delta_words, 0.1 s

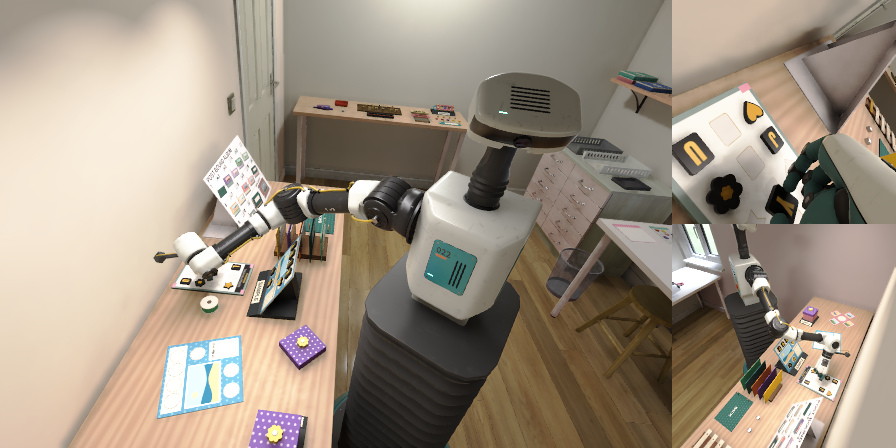R -342 849 840, 21 98 0, -14 3 99, 12, tips 17 28 107, 18 64 108, 6 45 63, -10 42 56, -22 42 51. Base. Camera 888, 5 59 81, 100 -9 0

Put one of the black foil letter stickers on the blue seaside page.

R left 8 up 10 near 22 tipnear 1 ccw 10 tipright 1 close 12t500504498i501494497m500500500r500500500l500500500 B500500500
